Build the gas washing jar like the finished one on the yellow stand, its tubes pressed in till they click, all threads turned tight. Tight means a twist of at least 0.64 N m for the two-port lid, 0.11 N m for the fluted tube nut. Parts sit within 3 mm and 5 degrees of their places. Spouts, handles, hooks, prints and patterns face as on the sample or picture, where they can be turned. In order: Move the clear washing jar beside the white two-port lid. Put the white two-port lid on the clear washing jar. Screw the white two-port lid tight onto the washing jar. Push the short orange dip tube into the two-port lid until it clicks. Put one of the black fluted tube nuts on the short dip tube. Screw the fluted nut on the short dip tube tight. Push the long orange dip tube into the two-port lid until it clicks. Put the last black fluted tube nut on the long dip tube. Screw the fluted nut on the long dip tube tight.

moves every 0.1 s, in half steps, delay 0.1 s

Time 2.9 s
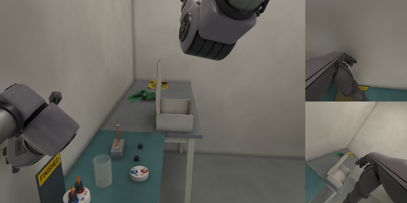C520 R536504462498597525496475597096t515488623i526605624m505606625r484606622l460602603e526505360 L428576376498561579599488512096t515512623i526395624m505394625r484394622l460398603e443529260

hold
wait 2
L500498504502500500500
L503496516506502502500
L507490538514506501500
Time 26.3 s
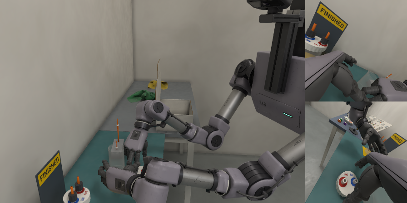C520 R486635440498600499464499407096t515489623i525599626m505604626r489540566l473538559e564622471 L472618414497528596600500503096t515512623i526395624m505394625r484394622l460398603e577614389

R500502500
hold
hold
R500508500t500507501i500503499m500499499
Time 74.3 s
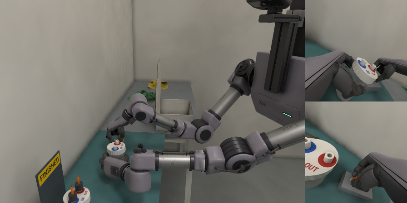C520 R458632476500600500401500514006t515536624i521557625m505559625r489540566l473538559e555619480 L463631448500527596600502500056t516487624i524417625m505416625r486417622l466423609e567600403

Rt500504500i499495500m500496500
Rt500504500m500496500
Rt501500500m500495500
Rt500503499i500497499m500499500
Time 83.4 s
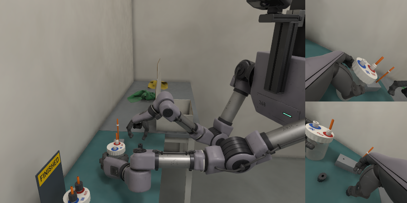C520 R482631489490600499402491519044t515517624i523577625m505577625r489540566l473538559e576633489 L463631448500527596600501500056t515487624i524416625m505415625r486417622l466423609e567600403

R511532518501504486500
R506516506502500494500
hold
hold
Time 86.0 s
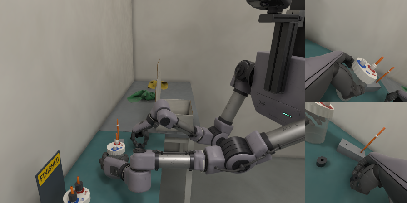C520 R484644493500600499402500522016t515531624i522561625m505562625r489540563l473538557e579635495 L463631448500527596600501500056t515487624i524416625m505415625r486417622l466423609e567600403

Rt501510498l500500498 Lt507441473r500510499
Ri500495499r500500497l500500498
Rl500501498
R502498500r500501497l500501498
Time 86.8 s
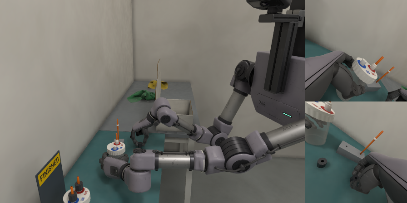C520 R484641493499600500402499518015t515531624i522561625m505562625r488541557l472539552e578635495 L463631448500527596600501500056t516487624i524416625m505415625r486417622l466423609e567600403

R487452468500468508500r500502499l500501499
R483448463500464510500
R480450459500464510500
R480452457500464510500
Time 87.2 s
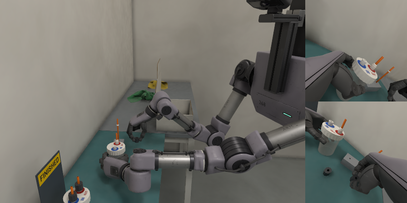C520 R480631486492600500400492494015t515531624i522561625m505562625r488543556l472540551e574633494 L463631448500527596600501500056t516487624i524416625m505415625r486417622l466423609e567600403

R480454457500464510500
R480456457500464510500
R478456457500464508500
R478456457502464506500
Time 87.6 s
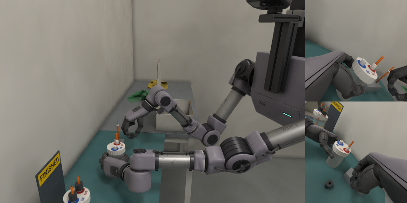C520 R475621476485599498406485468015t515531624i522561625m505562625r488543556l472540551e567629491 L463631448500527596600502500056t516487624i524416625m505415625r486417622l466423609e567600403

R478460459504464498500t501510497m500495498
R478460459504464492500
R476458459504462490500
R478460459504464490500t501512497m500494498
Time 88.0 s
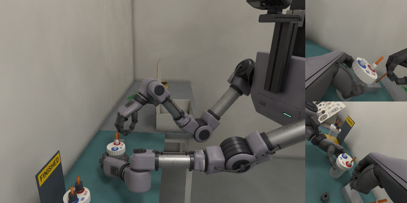C520 R470612467488599497418488445015t515531624i522561625m505562625r488543556l472540551e556621488 L463631448500527596600502500056t516487624i524416625m505415625r486417622l466423609e567600403

R478462459504464490500t500509497m500495498
R478464459504464490500
R478468459506466490500t501510497m500494498
R481474463504470492500t501512497
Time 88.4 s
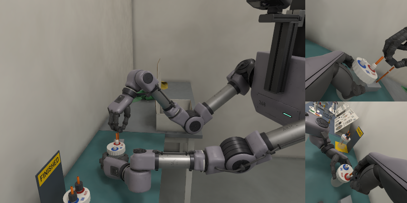C520 R466604459496600498435496424015t515531624i522561625m505562625r488543556l472540551e544609484 L463631448500527596600502500056t516487624i524416625m505415625r486417622l466423609e567600403

R487490472502480494500t501513496i500494498m500493497
R493504486502488496500t501514496
Rt501511497m500494497
R500502498t501509498i500496499m500495498
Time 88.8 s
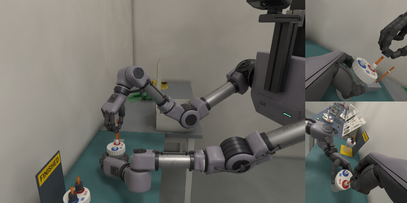C520 R463602454501600500446501416015t515531624i522561625m505562625r488543556l472540551e539600481 L463631448500527596600502500056t516487624i524416625m505415625r486417622l466423609e567600403

hold
hold
R504502500
R504504502
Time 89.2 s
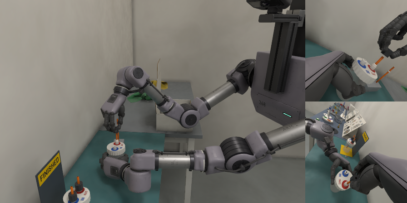C520 R463602454500600500446500416015t515531624i522561625m505562625r488543556l472540551e539600481 L463631448500527596600502500056t516487624i524416625m505415625r486417622l466423609e567600403

R504508502
R504510502
R504512500
R502512500
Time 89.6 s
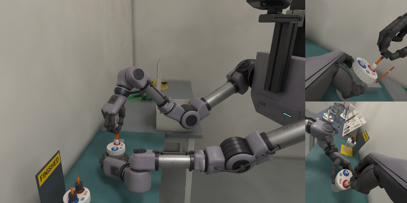C520 R463603454500600500446500416015t515531624i522561625m505562625r488543556l472540551e539601481 L463631448500527596600502500056t516487624i524416625m505415625r486417622l466423609e567600403

R502512500
R502512500
R502512500
R502512500
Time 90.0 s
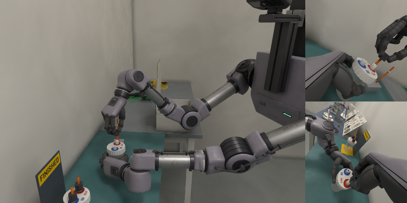C520 R463605454501600500446500416015t515531624i522561625m505562625r488543556l472540551e540602481 L463631448500527596600502500056t516487624i524416625m505415625r486417622l466423609e567600403

R502512500
R502512500
R504512500
R504512500
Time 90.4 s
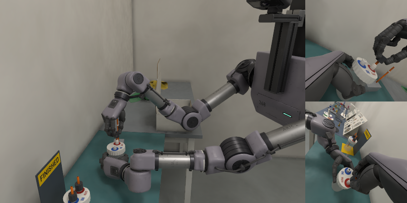C520 R463608454500600500446500416015t515531624i522561625m505562625r488543556l472540551e541603481 L463631448500527596600502500056t516487624i524416625m505415625r486417622l466423609e567600403

R502512500
R502512500
R502512500
R502512500
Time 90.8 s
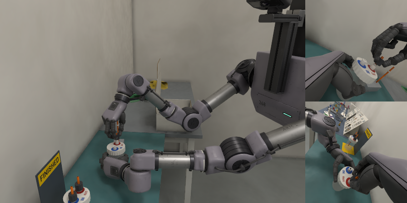C520 R463610454501600500446500416015t515531624i522561625m505562625r488543556l472540551e541604481 L463631448500527596600502500056t516487624i524416625m505415625r486417622l466423609e567600403

R502512500
R502512500
R502512500
R502512500
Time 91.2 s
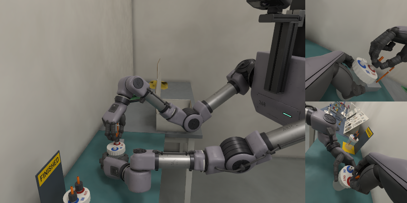C520 R463612454500600500446500416015t515531624i522561625m505562625r488543556l472540551e542605482 L463631448500527596600502500056t516487624i524416625m505415625r486417622l466423609e567600403

R504510500
R502502500t502511497i500495499m500494498 L502502500500500500500
Rt502512497
R502502500
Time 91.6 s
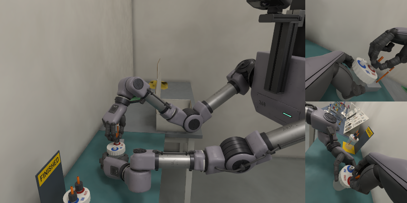C520 R463613454500600500446500416015t515531624i522561625m505562625r488543556l472540551e542606482 L463631448500528596600502500056t516487624i524416625m505415625r486417622l466423609e567600403

L502502500
hold
hold
R502502500500516500500t501512496m500493497 L504504500
R502502500500538502500t502514496i500494498 L504506500500500498500
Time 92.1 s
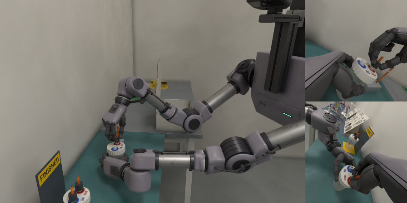C520 R463613454500600500445500417015t515531624i522561626m505562625r488543556l472540551e542606482 L463631448500528596600502500056t516487624i524416625m505415625r486417622l466423609e567600403

R502502498500568502500t501512497i500495498m500494497
R500504498500594500500t502513496i500494498m500493497 L506508500500502498500
R500502498500608500500 L506510500
R500502500502612500500 L506512500500502496500
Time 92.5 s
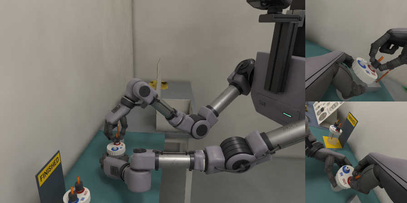C520 R463613454500600499409500458015t515531624i522561625m505561624r488543556l472540551e549610474 L463631448500528596600501499056t516487624i524416625m505415625r486417622l466423609e567600403

R502502500502608500500t501514496 L508512500
R502502498502604500500
R502502498502580500500
R504502500500482500500 L504502500500500500500
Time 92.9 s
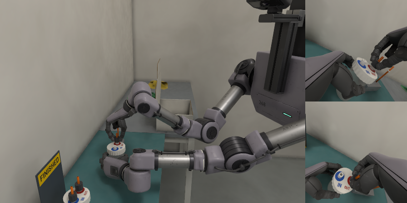C520 R463613453500600499405500532015t515531624i522561625m505562625r488543556l472540551e554607459 L463631448501528596600501499056t516487624i524416625m505415625r486417622l466423609e567600402

R504502502
hold
hold
hold
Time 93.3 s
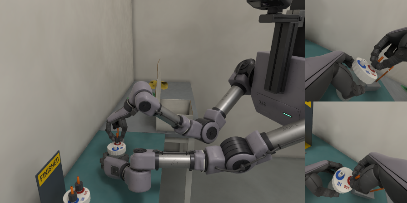C520 R463613454500600499402500518015t516531624i522561625m505562625r488543556l472540551e554608460 L463631448501528596600501499056t515487624i524416625m505415625r486417622l466423609e567600402

R500502500500498500500t500510497i500495498m500495498
R498500500502492500500t500503499i500498499m500498499
R500500500502470500500t500499500i500501500m500501500
R500500500500446500500
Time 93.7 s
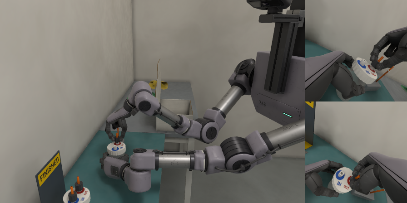C520 R463613453500600500401500513016t516530624i522561625m505562624r488543556l472540551e554608461 L463631448501528596600501499056t515487624i524416625m505415625r486417622l466423609e567600403

R500502502500426500500i500501500m500501500
R500500502500414500500t499500500i500501500m500501500 L502506500500500498500
R500500502500408500500t499498500i500503500m500503500
R500498502498408500500t500496499i500504500m500504500 L502508500
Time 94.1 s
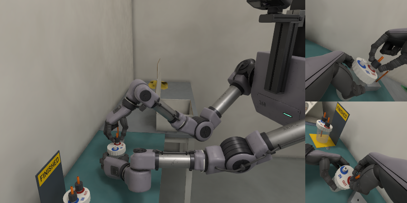C520 R463613454500600501409501459019t516529624i522563625m505563625r488543556l472540551e551610469 L463631448500528596600501499056t515487624i524416625m505415625r486417622l466423609e567600403

R500498500498408500500 L504510500502500498500
R500498500498408500500t500498500i500503500r500499501l500500501
R500500502498408498500r500498505l500499504 L504510500500500496500
R502500502498406498500m500501500r500497506
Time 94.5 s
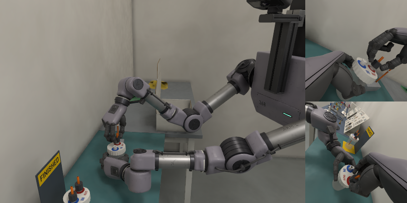C520 R463613454500600501453501412027t516525624i522567625m505567625r488543556l472540551e542605481 L463631448500527596600501499056t516487624i524417625m505415625r486417622l466423609e567600402

R500498502498406500500t499501500r500498507l500499504
R500498500498414500500m500501501r500499505l500499504
R502498500500446500500r500500504l500499504
R502500500500482500500l500499503
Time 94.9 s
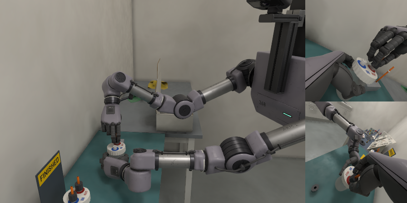C520 R463613454500600500515500401027t515526624i522568625m505568625r489540564l473539557e532590484 L463631448500527596600500499056t516487624i524417625m505415625r486417622l466423609e567600403

Rl500499502
R502500500500500500500
Rt500501500i500498500m500498500
Rt500504500i500495500m500494500
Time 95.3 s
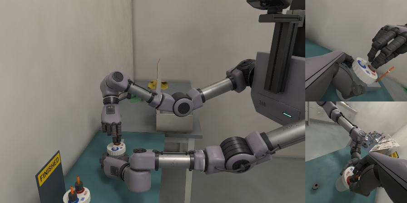C520 R463613454500600500519500402027t515526624i522568625m505568626r489540566l473537559e531587484 L463631448500527596600501499056t516487624i524417625m505415625r486417622l466423609e567600403

R500502500500502500500 Lt505441473i498535491m500521495r500510499
R500502500500504500500t500504500i500495500m500494500
R502502500500506500500t500504500i500495500m500494500
R502500500500516500500t500499500i500500499m500494500
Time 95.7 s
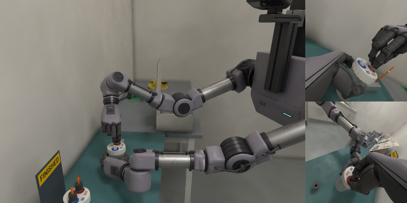C520 R463613454500600500517500401018t515529624i522563626m505561626r489540566l473537559e531588484 L463631448500527596600500499056t515487624i524417625m505415625r486417622l466423609e567600403

R502500500500532500500t501502499i500498499m500498499
R502502502500562500500t501510497i500495498m500497497r500500499l500500499
R502502500500590498500t502514497i499493499m500496497r500500497l500500497
R504502498500606498500t502513497m500495498
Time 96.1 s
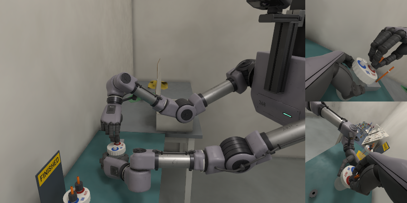C520 R463613454500600501484500401016t514530624i522563625m505559625r489540565l473537559e535595485 L463631448501527596600500499056t515487624i524417625m505415625r486417622l466423609e567600403

R504502498500608500500t502514497i499492498m500494498r500500497l500500497
R502502498500610500500t503516495i499491497m500493497r500500497l500500498
R502502496500610500500l500500498
R502502496502608500500t503516495r500500497l500500498
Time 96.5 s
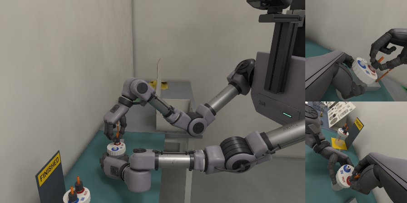C520 R463613454501600499418500443015t514530624i522562625m505559625r489540561l473537555e546608477 L463631448501527596600500499056t515487624i524417625m505415625r486417622l466423609e567600402

R502504496502608500500l500501498
R502502496502610500500r500501497l500501498 Lt507441473r500510499
R502502496502606500500
R500502496502606498500
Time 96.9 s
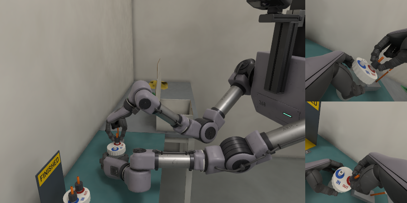C520 R463613454500600499404500527015t514530624i522561625m505559625r488541557l473538553e554607460 L463631448501527596600500499056t515487624i524417625m505415625r486417622l466423609e567600402

R500502496502610498500t504517495r500501499l500501499
R500502496502610498500
R500502496502608500500
R500502498502600498500 L506512502
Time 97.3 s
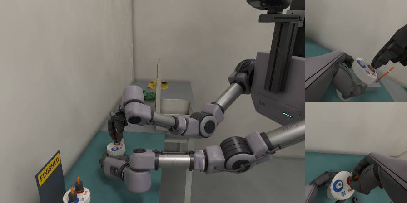C520 R463613454500600499444501583015t514530624i522561625m505559625r488542557l472539552e550599455 L463631448500527596600500499056t515487624i524416625m505415625r486417622l466423609e567600402

R500504498502590498500r500501499l500501499
R502502500500570498500
R504502500500538498500
hold
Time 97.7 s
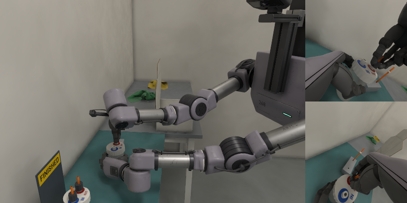C520 R462613454499600500498500600015t514531624i522561625m505559625r488543556l472540551e540579455 L463631448500527596600500500056t516487624i524416625m505415625r486417622l466423609e567600402

hold
hold
R502502500500500500500
hold
hold
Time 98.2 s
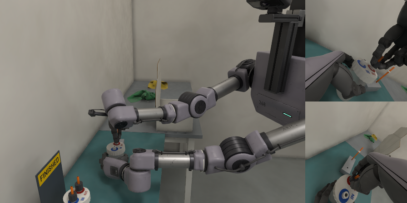C520 R462613454499600500500500600015t514531624i522561625m505559625r488543556l472540551e539577455 L463631448500527596600500500056t516487624i524416625m505415625r486417622l466423609e567600402

hold
R502502498500496498500t503511497i500495498m500495498
R504502498500488496500t501503500i500499500m500499500
R504504498500468496500t500499500i500501500m500501500
R504504498500444498500
